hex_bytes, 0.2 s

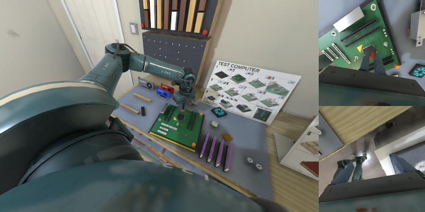R 504 328 -125, 0 100 0, 69 0 -72, 110. L 131 449 435, 0 100 -1, 91 0 41, 14. Base. Head 46 44. Camera 544, 0 70 71, 100 0 0

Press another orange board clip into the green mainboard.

800800800800800800000A527867E87F881283FFFF800800800800800
